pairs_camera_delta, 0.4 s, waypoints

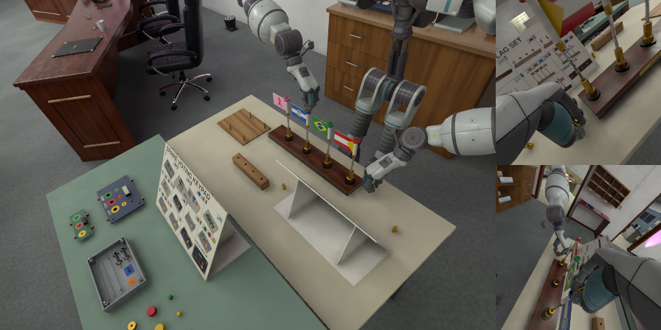R 244 -244 1166, 13 68 72, 37 64 -67, 0, tips 22 47 152, 34 64 153, 8 70 154. L 509 83 1163, 14 67 73, 92 -36 16, 2, tips 21 -46 153, 34 -67 154, 8 -71 154. Base. Camera 1017, -14 -67 -73

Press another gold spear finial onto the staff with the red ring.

R: position x=+1 y=+5 z=+7 rotation rx=+0.5 ry=+0.1 rz=-0.1 thumb thumb_x=+2 thumb_y=+20 thumb_z=-8 index index_x=-2 index_y=-7 index_z=-3 middle middle_x=+0 middle_y=-11 middle_z=-5 | L: position x=-15 y=-62 z=-69 rotation rx=+0.0 ry=+0.1 rz=+0.2 grip=-2 thumb thumb_x=+0 thumb_y=-11 thumb_z=-4 index index_x=-1 index_y=+4 index_z=-2 middle middle_x=+0 middle_y=+6 middle_z=-3 | base forward=+0 left=+0 turn_left=+0.0
